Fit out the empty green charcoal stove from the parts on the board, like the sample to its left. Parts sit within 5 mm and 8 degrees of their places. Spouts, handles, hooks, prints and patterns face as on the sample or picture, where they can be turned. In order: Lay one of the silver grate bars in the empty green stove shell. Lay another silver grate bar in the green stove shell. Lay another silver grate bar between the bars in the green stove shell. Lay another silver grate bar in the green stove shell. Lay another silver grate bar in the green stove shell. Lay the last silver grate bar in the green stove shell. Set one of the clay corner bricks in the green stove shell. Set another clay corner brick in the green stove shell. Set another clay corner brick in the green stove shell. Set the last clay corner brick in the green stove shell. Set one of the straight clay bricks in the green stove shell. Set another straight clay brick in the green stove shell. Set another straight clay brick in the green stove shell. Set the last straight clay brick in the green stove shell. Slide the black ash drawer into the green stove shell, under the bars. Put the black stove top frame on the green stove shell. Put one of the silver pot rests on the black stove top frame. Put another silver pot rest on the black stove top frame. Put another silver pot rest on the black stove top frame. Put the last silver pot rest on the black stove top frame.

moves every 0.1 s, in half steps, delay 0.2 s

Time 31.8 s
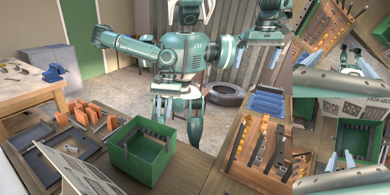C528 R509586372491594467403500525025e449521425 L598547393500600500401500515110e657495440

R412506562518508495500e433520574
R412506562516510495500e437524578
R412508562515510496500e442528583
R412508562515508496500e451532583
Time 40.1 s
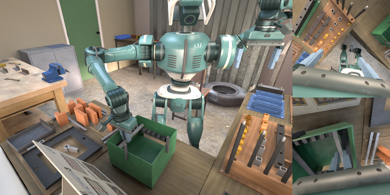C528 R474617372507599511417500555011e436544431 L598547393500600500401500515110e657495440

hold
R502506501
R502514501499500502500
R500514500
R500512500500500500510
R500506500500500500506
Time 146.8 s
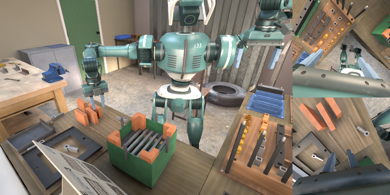C528 R433604418500600500586500551036e417549490 L598547393500600500401500515110e657495440

R443534561500474500500
R458530544500480500500
R474528530500486500500
R487520514
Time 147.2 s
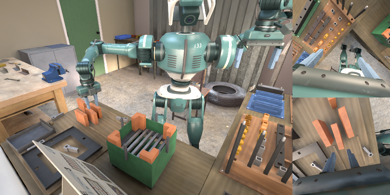C528 R420612433500600500574500567036e420547506 L598547393500600500401500515110e657495440

R496512505
R499506502
R500502500
hold
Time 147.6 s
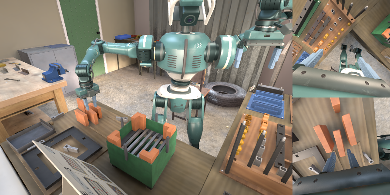C528 R418616435500600500571500571036e421546509 L598547393500600500401500515110e657495440

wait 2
R500514500
R500532500
R498542499
R500544500
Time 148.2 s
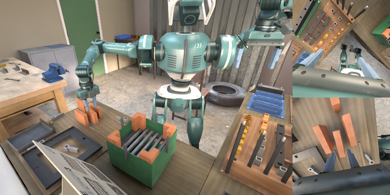C528 R418618435500600500571500570036e421546509 L598547393500600500401500515110e657495440

R500532500
R500518500
R500506500
hold
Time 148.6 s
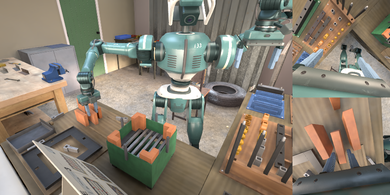C528 R418626435500600500571500570036e420546507 L598547393500600500401500515110e657495440

hold
R500500500502500501465
hold
hold
hold
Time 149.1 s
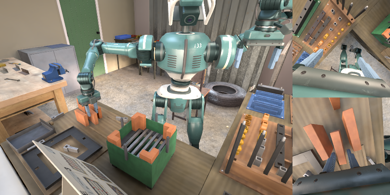C528 R418626435500600500571500570031e420546506 L598547393500600500401500515110e657495440

hold
hold
R500486500
R500468500
R498438499
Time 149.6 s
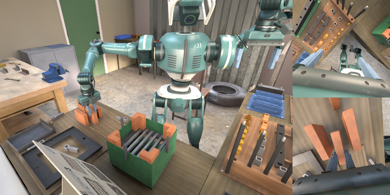C528 R418626435500600501571500571022e420546506 L598547393500600500401500515110e657495440

R500412500e506502519
R502398496e505506516
R507396490499504502500
R526412470500518500500
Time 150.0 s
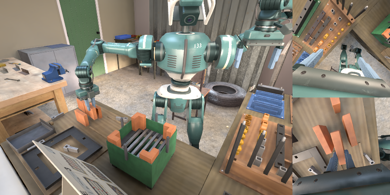C528 R417617435500600501571500570022e421546509 L598547393500600500401500515110e657495440

R545432449500534500500
R559448433500544500500
R565456427500548500500
R568458424500550500500
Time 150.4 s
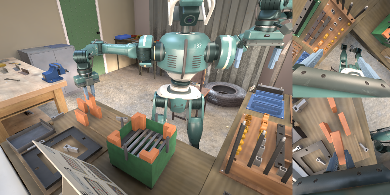C528 R421597431500600500577500564022e419547504 L598547393500600500401500515110e657495440

R566458423500550500500
R566460423500550500500
R568460424500550500500e509494395
R568460424499550502500e515488396
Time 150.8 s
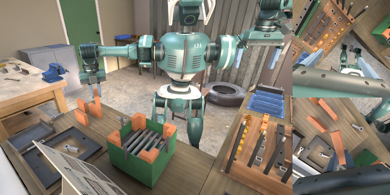C528 R437587414500600500596500529022e416548484 L598547393500600500401500515110e657495440

R568464424499550502500e522484401
R569472423500552500500e529490400
R570478421498552499500e537488402
R568488424500550500500e540478413
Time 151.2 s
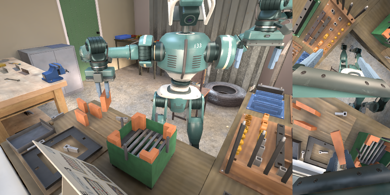C528 R451579398500600500600500493022e419546462 L598547393500600500401500515110e657495440

R564496429500548500500e541476425
R553510441500540500500e535488442
R540526455500530500500e527502460
R521534475500518500500e516508477
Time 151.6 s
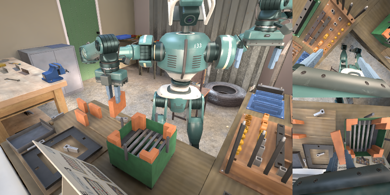C528 R466576381500600500591500458022e427543443 L598547393500600500401500515110e657495440

R508534493
R502524501
R499514502
R500504500
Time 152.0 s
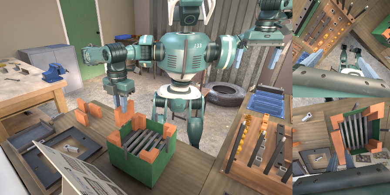C528 R471582375500600500583500445022e431544437 L598547393500600500401500515110e657495440

hold
hold
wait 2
R499506502
R499514506
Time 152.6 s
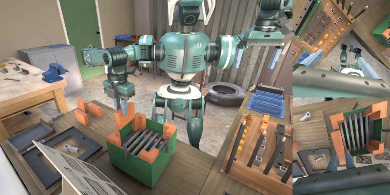C528 R471584375500600500583500445022e431545437 L598547393500600500401500515110e657495440

R499520506
R499526502
R500544500
R500558500
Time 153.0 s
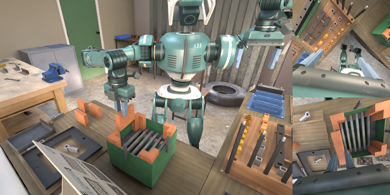C528 R471588376500600500583500445022e430546438 L598547393500600500401500515110e657495440

R499560502
R499552502
R499538502
R499524502
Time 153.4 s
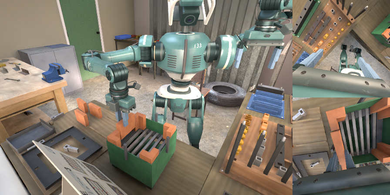C528 R471600376500600500583501445022e430550438 L598547393500600500401500515110e657495440

R499514502
R500508500498500499510
R500504500498500499507
hold
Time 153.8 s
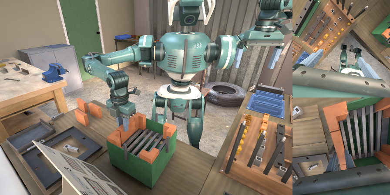C528 R471605376500600500583500445022e430553439 L598547393500600500401500515110e657495440

hold
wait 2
R499486502
R499466502
R497442501
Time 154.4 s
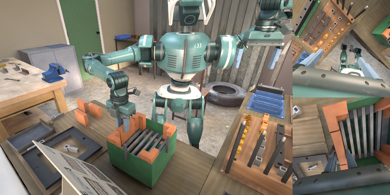C528 R471606376500600499583500445029e429553439 L598547393500600500401500515110e657495440

R492428507500498500500
R475442528500488500500
R457468552503476499507
R438490572502468501500
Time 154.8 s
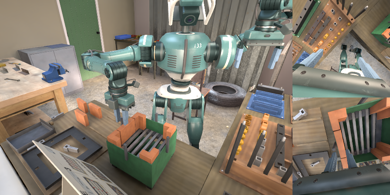C528 R470595377500600499584500445029e429549440 L598547393500600500401500515110e657495440

R429504581500464500500
R425512586500462500500
R425518586500462500500
R427522585502462501500
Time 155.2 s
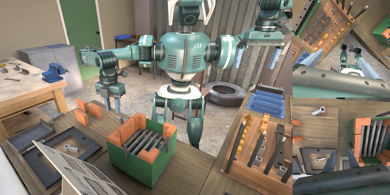C528 R458591391500600500593500464036e421549455 L598547393500600500401500515110e657495440

R425524586502462501500
R425526586500462500500
R427526585500462500500
R427526585502462501500
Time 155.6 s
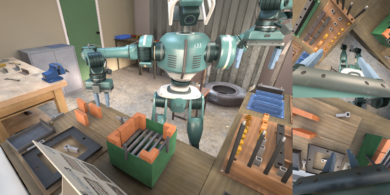C528 R442596409500600500600500491036e416549479 L598547393500600500401500515110e657495440

R427524585502462501500e519494598
R426524584500462500500e524496596
R426524584500462500500e528500587
R426526584500462500500e531494573
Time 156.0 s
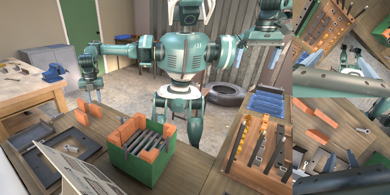C528 R426601427500600500598500519036e419548502 L598547393500600500401500515110e657495440

R426526584500460500500e533492570
R427524585500460500500e533492561
R427524585502462501500e529496550
R433524578502466501500
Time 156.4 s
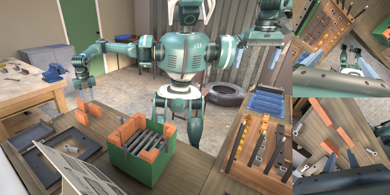C528 R410607445500600500589500545036e425547519 L598547393500600500401500515110e657495440

R441522567500468500500
R455524551500476500500
R470524534499484502500
R484518519501492503500
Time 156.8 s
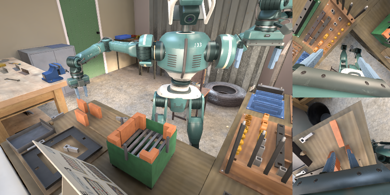C528 R398611460500600500577500564036e431546528 L598547393500600500401500515110e657494440

R494512508502496501500
hold
R501502498
hold
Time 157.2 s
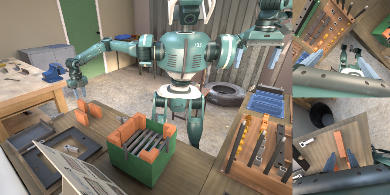C528 R392616467500600500569500572036e432545529 L598547393500600500401500515110e657494440

hold
hold
R503516499
R505532498500502500500
R504542500e495510493
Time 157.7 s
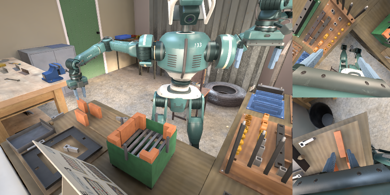C528 R392616467500600500569500572036e432545529 L598547393500600500401500515110e657494440

R500542500e495512493
R498532499
R500516500
R502506501
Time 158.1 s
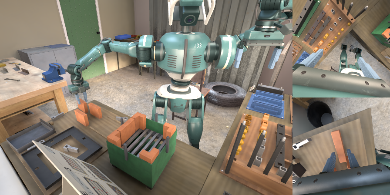C528 R393625466500600500570500572036e431547527 L598547393500600500401500515110e657495440

hold
hold
R500500500500500500465
hold
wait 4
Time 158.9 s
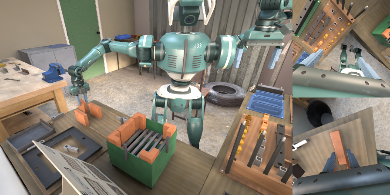C528 R393626466500600501570500572036e430547527 L598547393500600500401500515110e657495440

hold
hold
hold
hold
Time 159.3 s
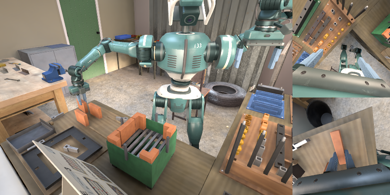C528 R393626466500600500570500572022e430547527 L598547393500600500401500515110e657495440

R500486500
R498468499
R498438499
R500412500e511496514
R504398497
R511398492
